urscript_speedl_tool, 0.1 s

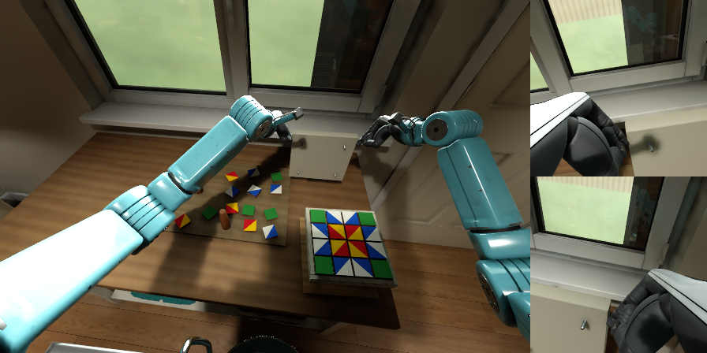R 275 389 477, -51 84 19, 30 -4 95, 0, tips 21 43 81, 18 46 124, 6 43 74. L 72 391 498, 53 84 11, 14 4 -99, 0, tips 21 -44 80, 16 -52 126, 6 -43 74. Base. Head 5 48. Camera 1381, 0 74 67, 100 0 0

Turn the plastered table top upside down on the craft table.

speedl(in_tool([0.000, 0.000, 0.000, 0.00, 0.00, 0.00]), a=5) # right
rq_move(255) # right
set_thumb([0.000, 0.000, 0.000]) # right
set_index([-0.001, -0.022, -0.007]) # right
set_middle([0.000, 0.000, 0.000]) # right
speedl(in_tool([0.000, 0.000, 0.000, 0.00, 0.00, 0.00]), a=5) # left
rq_move(255) # left
set_thumb([0.000, 0.000, 0.000]) # left
set_index([0.000, 0.011, -0.010]) # left
set_middle([0.000, 0.000, 0.000]) # left
set_base([-0.001, 0.004, 0.01])
set_head([0.00, 0.00])
